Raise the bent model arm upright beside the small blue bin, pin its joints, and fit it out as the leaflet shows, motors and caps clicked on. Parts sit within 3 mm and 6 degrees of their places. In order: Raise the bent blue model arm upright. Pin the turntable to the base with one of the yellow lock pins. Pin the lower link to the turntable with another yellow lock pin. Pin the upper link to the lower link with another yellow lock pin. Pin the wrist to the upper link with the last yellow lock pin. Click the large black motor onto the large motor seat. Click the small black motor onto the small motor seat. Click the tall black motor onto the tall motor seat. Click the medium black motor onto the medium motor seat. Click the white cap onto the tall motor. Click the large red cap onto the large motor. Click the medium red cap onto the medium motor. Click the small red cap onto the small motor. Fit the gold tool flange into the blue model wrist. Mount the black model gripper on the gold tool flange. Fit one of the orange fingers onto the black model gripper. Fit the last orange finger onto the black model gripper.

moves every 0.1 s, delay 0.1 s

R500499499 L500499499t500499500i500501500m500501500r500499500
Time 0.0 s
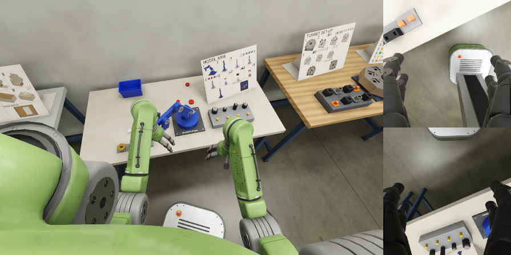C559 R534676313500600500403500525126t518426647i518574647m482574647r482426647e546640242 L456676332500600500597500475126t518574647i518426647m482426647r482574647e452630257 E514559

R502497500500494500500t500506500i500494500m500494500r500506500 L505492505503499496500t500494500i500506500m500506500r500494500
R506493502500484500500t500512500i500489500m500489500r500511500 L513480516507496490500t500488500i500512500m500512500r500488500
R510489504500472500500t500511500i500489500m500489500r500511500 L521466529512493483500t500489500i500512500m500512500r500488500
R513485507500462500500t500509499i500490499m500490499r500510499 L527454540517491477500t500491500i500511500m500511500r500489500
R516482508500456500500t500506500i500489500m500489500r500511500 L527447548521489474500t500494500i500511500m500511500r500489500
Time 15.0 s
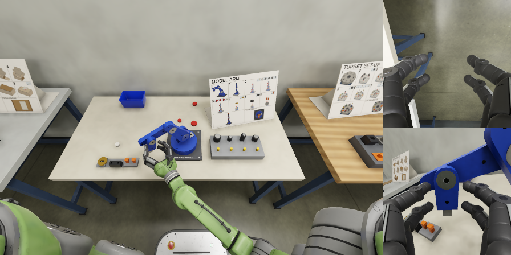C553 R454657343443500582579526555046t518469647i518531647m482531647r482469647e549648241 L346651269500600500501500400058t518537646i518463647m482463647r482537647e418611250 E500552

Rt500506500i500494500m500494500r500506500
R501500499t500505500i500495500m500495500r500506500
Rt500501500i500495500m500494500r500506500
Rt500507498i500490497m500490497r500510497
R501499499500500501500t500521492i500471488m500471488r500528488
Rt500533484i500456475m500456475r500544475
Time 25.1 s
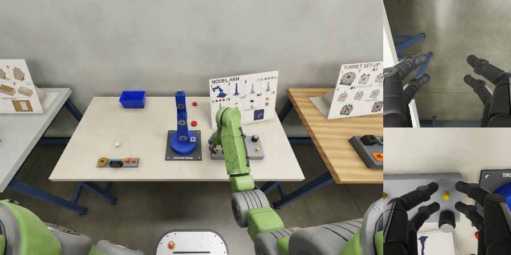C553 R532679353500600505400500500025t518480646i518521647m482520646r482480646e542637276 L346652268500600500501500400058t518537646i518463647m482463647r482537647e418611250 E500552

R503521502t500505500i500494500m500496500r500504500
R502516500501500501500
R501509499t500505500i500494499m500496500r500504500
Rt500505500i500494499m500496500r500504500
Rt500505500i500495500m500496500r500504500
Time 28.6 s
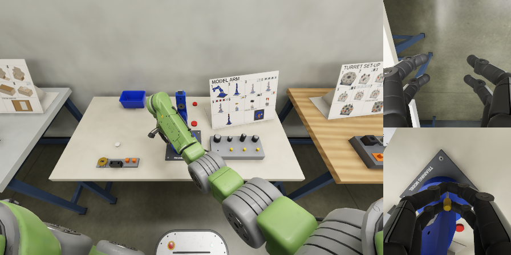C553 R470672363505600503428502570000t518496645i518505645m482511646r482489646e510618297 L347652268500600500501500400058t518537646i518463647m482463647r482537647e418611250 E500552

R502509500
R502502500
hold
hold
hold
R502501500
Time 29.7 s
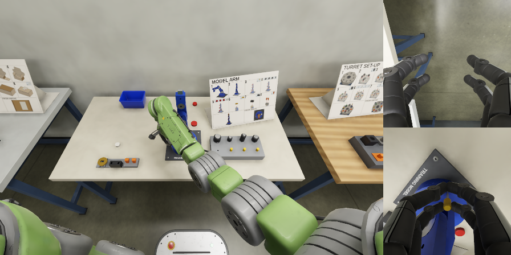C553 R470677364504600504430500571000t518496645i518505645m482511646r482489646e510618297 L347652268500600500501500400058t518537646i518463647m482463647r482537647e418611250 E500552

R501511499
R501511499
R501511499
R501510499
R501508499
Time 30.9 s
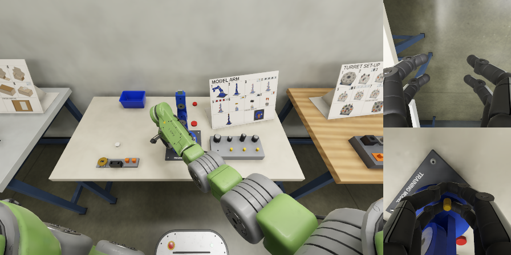C553 R469686364504600504430500571000t518495645i518505645m482511646r482489646e510618298 L347652268500600500501500400058t518537646i518463647m482463647r482537647e418611250 E500552

Rt500485501i500516501m500509500r500491500
Rm500510501r500490501
Rm500509501r500491501
Rm500503501r500497501
hold
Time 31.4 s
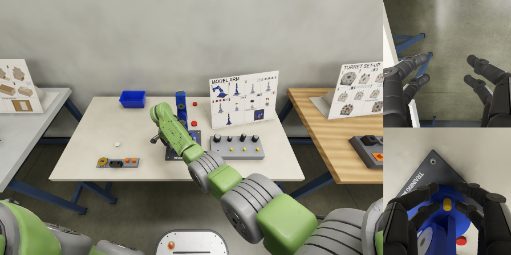C553 R469686364504600504429500571023t518480646i518519646m482521646r482479647e510618298 L347652268500600500501500400058t518537646i518463647m482463647r482537647e418611250 E500552

Rr500501500
Rm500499500
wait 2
R502489498500499500500
R503479496500496500500
R510473486499483501500
R517472475497469501500
R525475471497460501500
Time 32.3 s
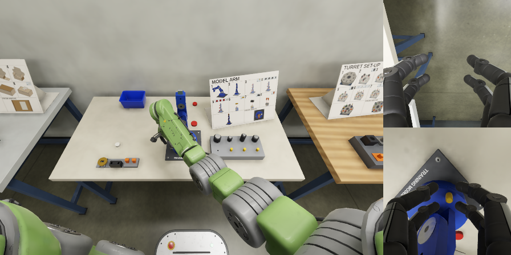C553 R471679362503600504422500563025t518480646i518521646m482521647r482479647e512621295 L347652268501600500501500400058t518537646i518463647m482463647r482537647e418611250 E500552

R529480474497456501500
R533487480497454500500
R536492486498454500500
R539496492498454499500
R540498494499454499500
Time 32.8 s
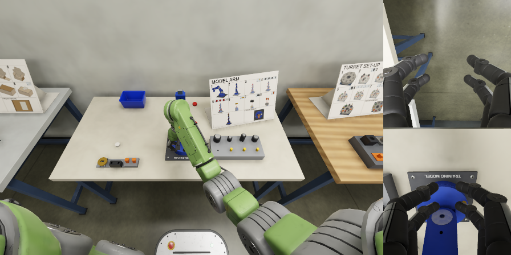C553 R486669350499600501401499490025t518480646i518521646m482521647r482479647e523630285 L347652268501600500501500400058t518537646i518463647m482463647r482537647e418611250 E500552

R541500496499454499500
R542501497500454499500
R541502499500454499500
R541504500500454499500
R540505501500454499500
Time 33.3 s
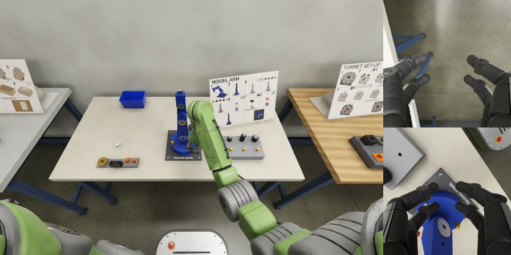C553 R507669349499600500441499419025t518480646i518521646m482521647r482479647e533630280 L346652268501600500501500400058t518537646i518463647m482463647r482537647e418611250 E500552

R539506502500454499500
R538507504500454500500
R538508504501454500500
R538509504501455500500
R538509505501455499500
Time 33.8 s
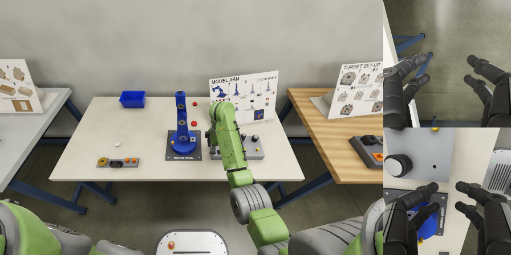C553 R527673350499600500521500402025t518480646i518521646m482521647r482479647e541629277 L346652268501600500501500400058t518537646i518463647m482463647r482537647e418611250 E500552

R538509505501454499500
R537509505501455499500
R531508504500463500500
R523506503500472500500
R513502501501484500500
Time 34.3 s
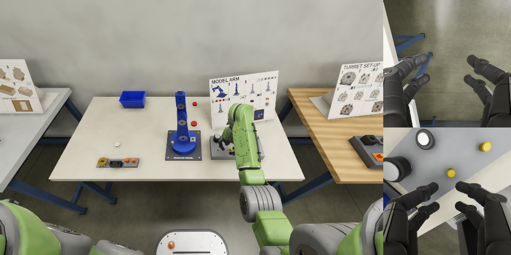C553 R545678353500600499584500445025t518480646i518521646m482521647r482479647e546627277 L346652268501600500501500400058t518537646i518463647m482463647r482537647e418611250 E500552

hold
R501499499
hold
R500501499
R500510499
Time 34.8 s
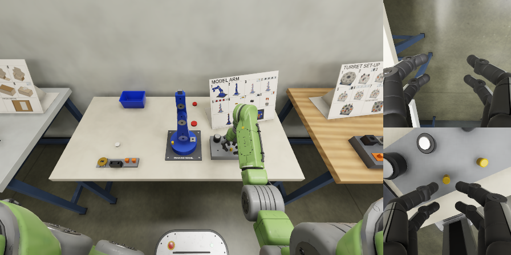C553 R549679354500600500591500458025t518480646i518521646m482521647r482479647e548627277 L346652268500600500501500400058t518537646i518463647m482463647r482537647e418611250 E500552

R500519500t500502500i500498500m500497500r500503500
R500521500500501499500t500504500i500496500m500495500r500505500
R500517499t500504500i500496500m500495500r500505500
R501509498500500500500t500504500i500496500m500494500r500505500
R501502499t500504500i500496500m500494500r500505500
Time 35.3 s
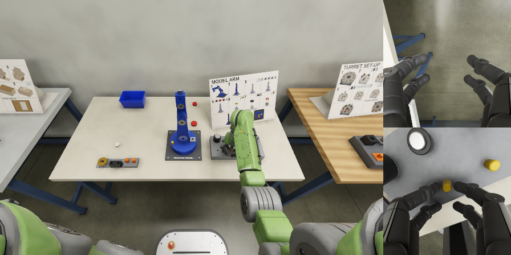C553 R548687354501600499590499457018t518484646i518517646m482516647r482483647e547629277 L346652268500600500501500400058t518537646i518463647m482463647r482537647e418611250 E500552

Rt500504500i500496500m500494500r500505500
Rt500504501i500496501m500494500r500505500
Rt500499500i500501500m500494500r500506500
Rt500499500i500501500m500494500r500506500
Rr500506499
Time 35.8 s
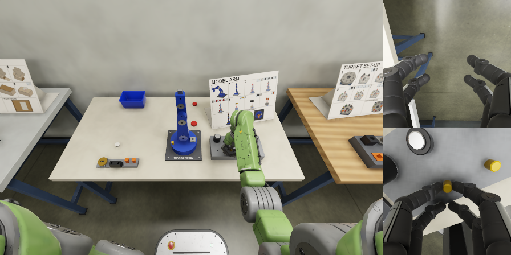C553 R548687354500600500590499457013t518486647i518515647m482508647r482491647e547630277 L346652268500600500501500400058t518537646i518463647m482463647r482537647e418611250 E500552

Rt500508498i500490497m500492496r500507496
Rt500518493i500475489m500479487r500521488
Rt500525486i500464479m500467477r500532478
Rt500526485i500463477m500466476r500534477
Rt500526485i500463477r500534477
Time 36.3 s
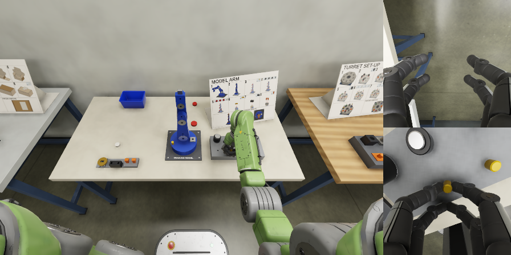C553 R548687354500600500590499457008t518489646i518513646m482504646r482494645e547630277 L346652268500600500501500400058t518537646i518463647m482463647r482537647e418611250 E500552

hold
Rr500533477
R501498499
R501489499
R501479499
R499474499501500500500
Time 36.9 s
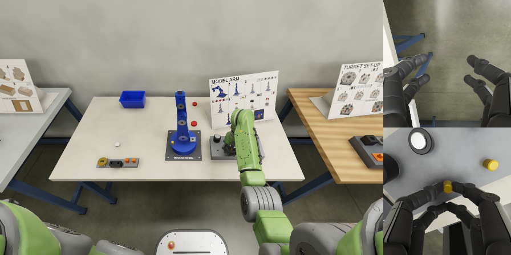C553 R548684354500600500590500457007t518490646i518513646m482504646r482495645e547629277 L346652268500600500501500400058t518537646i518463647m482463647r482537647e418611250 E500552

R495475498504499499500
R481480497513496495500
R467487496522493491500
R459492494527491490500
R459493493528491491500
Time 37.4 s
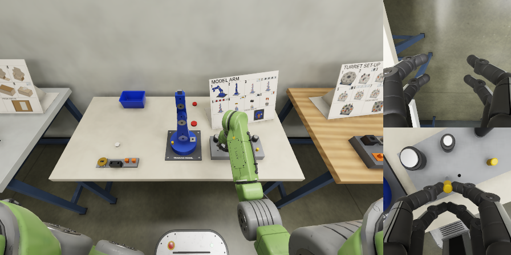C553 R539674353509597523593500464007t518490646i518513646m482504646r482495645e544631267 L346652268500600500501500400058t518537646i518463647m482463647r482537647e417611250 E500552

R460496491529491492500
R462499489529491493500
R463502487530491494500
R465503486531491494500
R465504484531491495500
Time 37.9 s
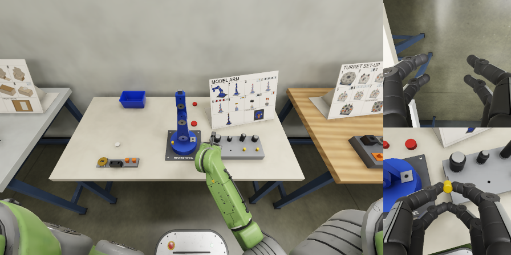C553 R519672350514571569598501479007t518490646i518513646m482504646r482495645e547640243 L346652269500600500501500400058t518537646i518463647m482463647r482537647e418611250 E500552

R465505483530491496500
R464506485530491497500
R462505490530491497500
R459503498528492498500
R459500506525493499500
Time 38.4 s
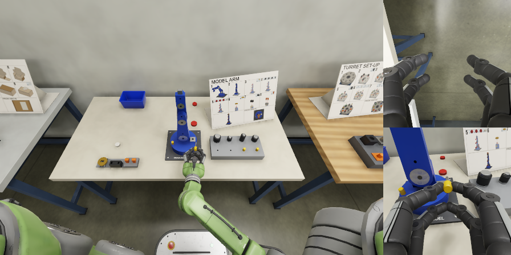C553 R499673345506524597600500493007t518490646i518513646m482504646r482495645e555645236 L346652269500600500501500400058t518537646i518463647m482463647r482537647e417611250 E500552

R467498512519495500500
R478498514511497500500
R490499515505499500500
R497499514
R501500508
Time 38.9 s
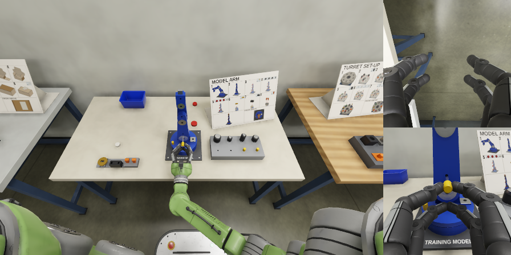C553 R487672352501500600600500499007t518490646i518513646m482504646r482495645e545648244 L347652269500600500501500400058t518537646i518463647m482463647r482537647e418611250 E500552

hold
hold
hold
R500499501
R499499503501501500500
R500500504
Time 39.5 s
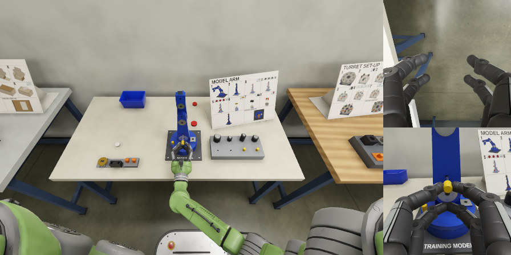C553 R486672353501500600600500499007t518490646i518513646m482504646r482495645e544648245 L346652269500600500501500400058t518537646i518463647m482463647r482537647e418611250 E500552

R500500504
R500499505
R501499506
R502499508
R501499510
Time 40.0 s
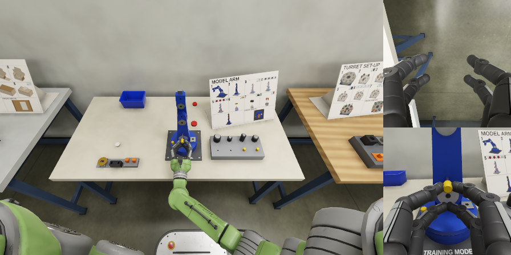C553 R486672356502500600600500498007t518490646i518513646m482504646r482495645e542647247 L346652269500600500501500400058t518537646i518463647m482463647r482537647e418611250 E500552

R500499510
R501500510
R501500510
R501499510
R501499507
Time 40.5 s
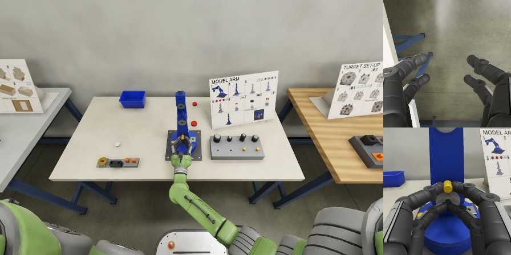C553 R486672362502499600600500498007t518490646i518513646m482504646r482495645e539647250 L347652269500600500501500400058t518537646i518463647m482463647r482537647e418611250 E500552

R501499505
hold
hold
hold
hold
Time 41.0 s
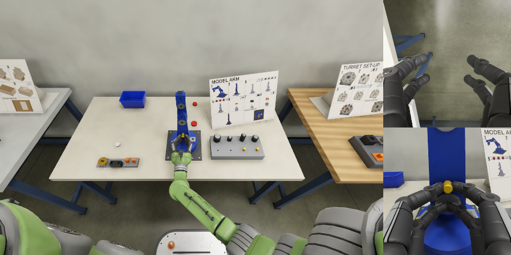C553 R486672364502500600600500498007t518490646i518513646m482504646r482495645e538647251 L347652269500600500501500400058t518537646i518463647m482463647r482537647e418611250 E500552

Rt500513494i499479491m500481490r500518491
R500499500t500499500i500499500m500499500r500501500
Ri500501500m500501500r500499500
Rt500499500i500501500m500501500r500499500
R501499500t500499499i500501499m500501499r500499499
Rt500498499i500502499m500502499r500498499
Rt500491500i500508500m500513500r500489500
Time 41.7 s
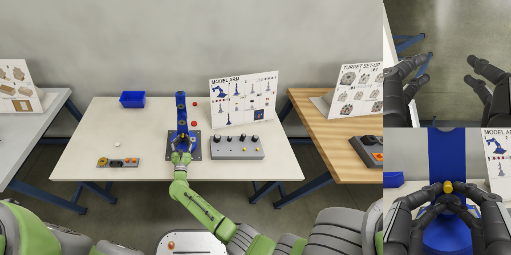C553 R486672364502500600600500498013t518487646i518516646m482507646r482492646e538647251 L347652269501600500501500400058t518537646i518463647m482463647r482537647e418611250 E500552

Rr500489501
Rt501495501i500504500m500511501r500491501
Ri500499500r500495501
Ri500498500
hold
R501500497
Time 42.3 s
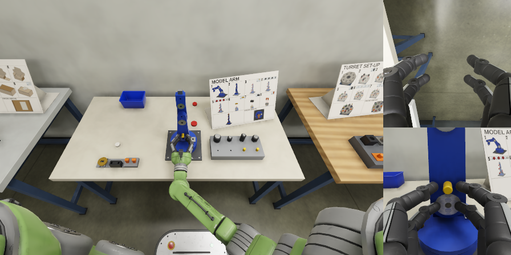C553 R486672364502500600600500498026t519479646i518521646m482520647r482480647e538647251 L347652269500600500501500400058t518537646i518463647m482463647r482537647e418611250 E500552

R501500489
R504500478499502500500
R517501466493508501500
R532501460487514502500
R540501467480517504500
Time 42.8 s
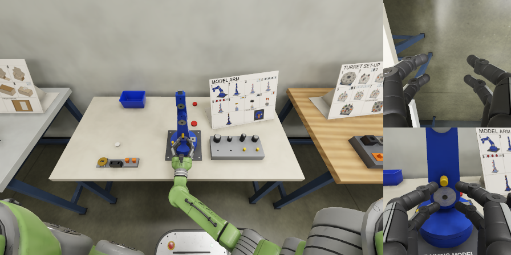C553 R489672356507504600600501493025t519479647i518520646m482520647r482480647e542647246 L347652268501600500501500400058t518537646i518463647m482463647r482537647e418611250 E500552

R543501480474518506500
R541500495471516509500
R538499506470514510500
R537498513470512511500
R539498516470511512500
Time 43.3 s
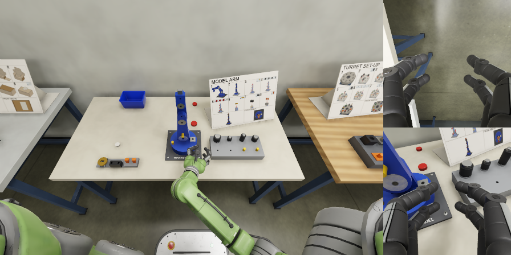C553 R510674347529548583594502466025t519479647i518520646m482520647r482480647e548644242 L346652269501600500501500400058t518537646i518463647m482463647r482537647e418611250 E500552

R545498515469509513500
R551499513469506513500
R558501510471503513500
R564503507472500512500
R567504504474498512500
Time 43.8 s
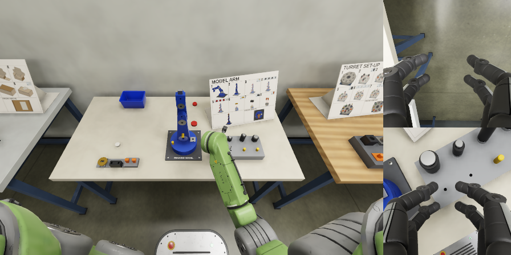C553 R535676353521589540588500453025t519479647i518520646m482520647r482480647e543638256 L346652269501600500501500400058t518537646i518463647m482463647r482537647e418611250 E500552

R565504502476497512500
R555504501480497510500
R542503501485498507500
R524501500491499503500
hold
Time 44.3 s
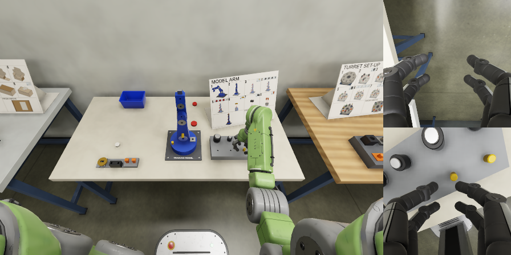C553 R564678354501600502590500457025t519479647i518520646m482520647r482480647e552628277 L346652268500600500501500400058t518537646i518463647m482463647r482537647e417611250 E500552

hold
hold
hold
hold
R501501500
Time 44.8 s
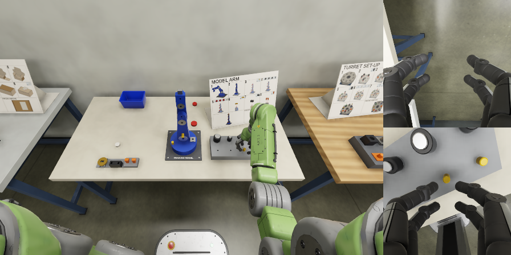C553 R566678354500600499590499457025t519479647i518520646m482520647r482480647e553627279 L346652268501600500501500400058t518537646i518463647m482463647r482537647e418611250 E500552

R500501500
hold
hold
hold
R501510499501499501500
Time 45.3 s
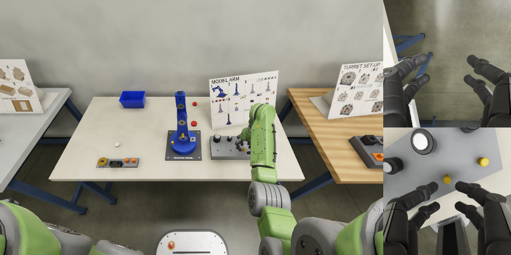C553 R566679354501600499590499457025t519479647i518520646m482520647r482480647e553627279 L346652268500600500501500400058t518537646i518463647m482463647r482537647e418611250 E500552

R501520499t500503500i500497500m500497500r500503500
R501522499t500505500i500495500m500495500r500506500
R501516500m500495500
R501509499t500505500i500495500m500495500r500506500
Rt500505500i500495500m500495500r500506500
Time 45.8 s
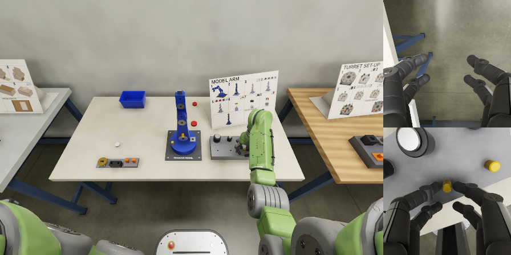C553 R566687354500600500591500458016t519484646i518516647m482516647r482485647e553630278 L346652268500600500501500400058t518537646i518463647m482463647r482537647e417611250 E500552

Rt500505500i500495500m500495500r500506500
Rt499500500i500499500m500495500r500506500
Rt500499500m500495500r500506500
Rm500495500r500505500
Rm500495500
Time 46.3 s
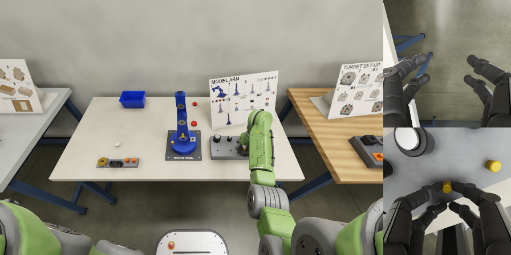C553 R566687354500600500591500458013t518486647i518514647m482509647r482493647e553631278 L346652268500600500501500400058t518537646i518463647m482463647r482537647e417611250 E500552

Rt500511496i500485494m500487494r500514493
Rt500521490i500472485m500474484r500527483
Rt500527484i500463476m500466474r500536473
Rt500526485i500464477m500467476r500534475
Rm500467477r500535475
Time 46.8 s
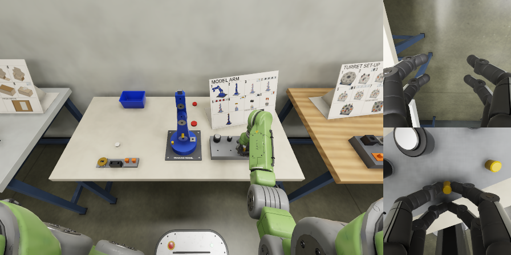C553 R566687354500600500591500458007t519489646i518512646m482505645r482496646e553631278 L346652268500600500501500400058t518537646i518463647m482463647r482537647e417611250 E500552

Ri500463477
hold
hold
hold
R501499499
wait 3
R500488499
R500476499
R496471499502499500500
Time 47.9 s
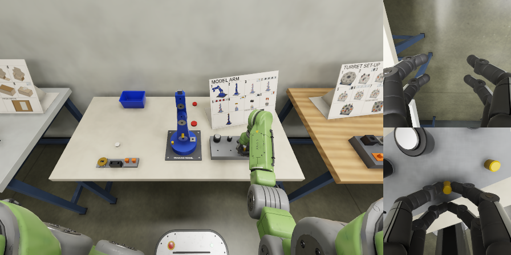C553 R566686354500600500591500458007t519489646i518512646m482505645r482496646e553630278 L346652268500600500501500400058t518537646i518463647m482463647r482537647e417611250 E500552

R489473498504498498500
R468481497512496495500
R448489496520494493500
R437493494524492492500
R435492494526492492500
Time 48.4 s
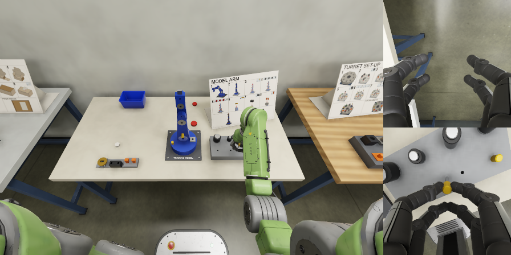C553 R553674353506598517593501463007t519489646i518512646m482505645r482496646e547632268 L346652268500600500501500400058t518537646i518463647m482463647r482537647e417611250 E500552

R438489492528492492500
R442485490530491493500
R448479487531491494500
R453474485532491495500
R458469483532491495500
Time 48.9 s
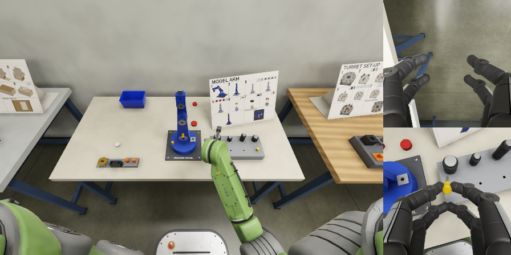C553 R523666351514576564597501478007t519489646i518512646m482505645r482496646e546640244 L346652269500600500501500400058t518537646i518463647m482463647r482537647e418611250 E500552

R461467483532491496500
R462467486532491496500
R461468490531491497500
R460471498528492498500
R461476506524494499500
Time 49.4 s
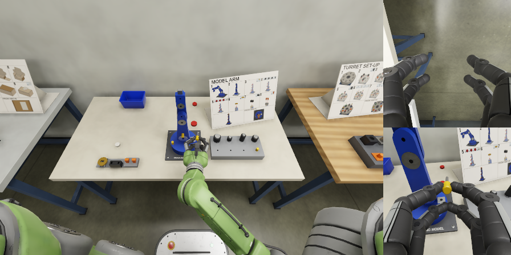C553 R501648344506529596600501493007t519489646i518512646m482505645r482496646e555643236 L346652269500600500501500400058t518537646i518463647m482463647r482537647e418611250 E500552

R468483513518496499500
R477488516512498499500
R488494516506499500500
R496497514
R501499509501499500500
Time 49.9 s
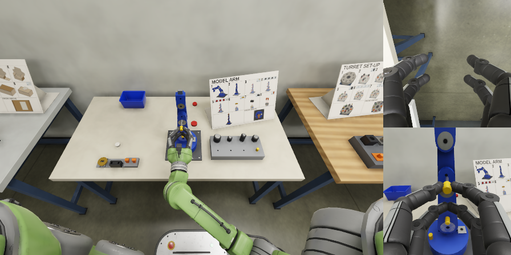C553 R487639351501501600600500499007t519489646i518512646m482505645r482496646e548645242 L347652269500600500501500400058t518537646i518463647m482463647r482537647e418611250 E500552

hold
hold
hold
R500499501
R501500503
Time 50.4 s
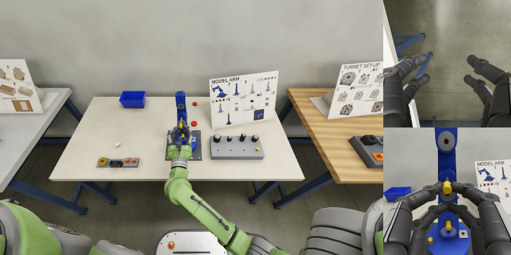C553 R486639353501500600600500499007t519489646i518512646m482505645r482496646e547645243 L346652269500600500501500400058t518537646i518463647m482463647r482537647e418611250 E500552

R501500505
R501500505
R501499507
R501499509
R501499511
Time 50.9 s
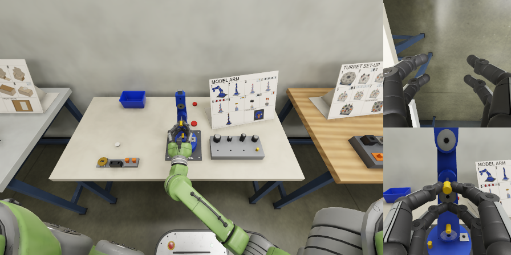C553 R486639357501500600600500499007t519489646i518512646m482505645r482496646e545645244 L346652269500600500501500400058t518537646i518463647m482463647r482537647e418611250 E500552

R501499512
R501500512
R501500511
R501499508
R501499505
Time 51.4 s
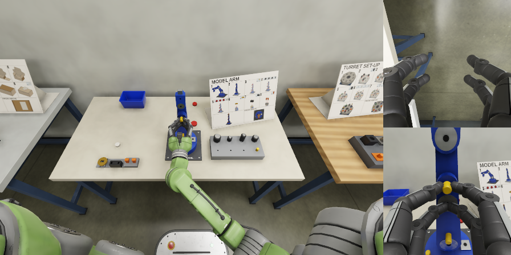C553 R486639363501500600600500499007t519489646i518512646m482505645r482496646e542645247 L346652269500600500501500400058t518537646i518463647m482463647r482537647e418611250 E500552

R501499502
hold
hold
Rt499519491i501471484m500474484r500527483
R501500500t500507498i500489496m500490496r500510496
Rt500499500i500500501m500501500r500499500
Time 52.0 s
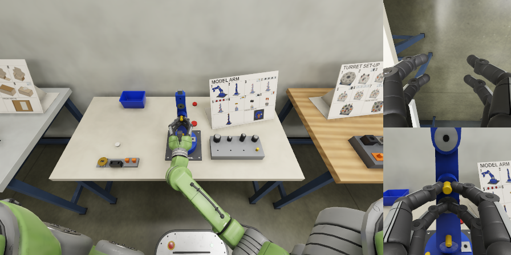C553 R486639364500500600600500500007t519489646i518512646m482505645r482496646e542645248 L346652269500600500501500400058t518537646i518463647m482463647r482537647e418611250 E500552

Rt500499500i500501500
Rt500499499i500501499m500501499r500499499
Rt500498499i500502499m500501499r500499499
Rt500494500i500505500m500507500r500493500
R501499499t500491500i500509500m500511500r500487500
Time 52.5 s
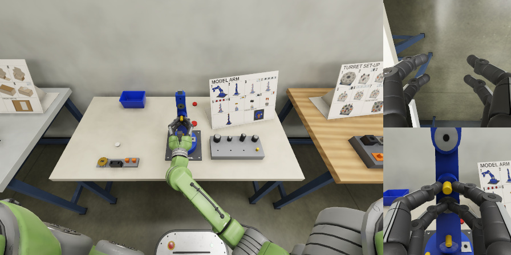C553 R486639364500500600600500500013t519486646i518515646m482508646r482493646e542645248 L346652269500600500501500400058t518537646i518463647m482463647r482537647e418611250 E500552

Rt500494501i500506500m500511501r500487501
Rt500498501i500502501
hold
Ri500499500
R501500497
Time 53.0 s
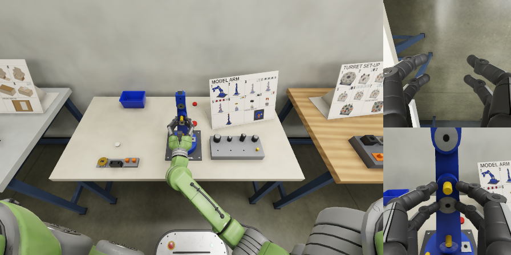C553 R486639364500500600600500500026t519479647i518521647m482520646r482480647e542645248 L346652269500600500501500400058t518537646i518463647m482463647r482537647e418611250 E500552

R501500489499500501500
R504500479498501501500
R514505469495507501500
R525511464490512501500
R534518468483516503500
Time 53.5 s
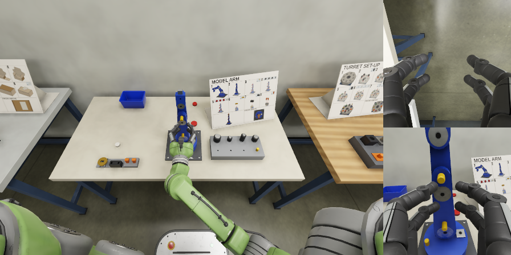C553 R490641354507506600600501493026t519479647i518520646m482520646r482480647e545645244 L347652269501600500501500400058t518537646i518463647m482463647r482537647e418611250 E500552

R539524476478517505500
R539529489475517507500
R536533500473515508500
R534534509472513510500
R534534514471511511500
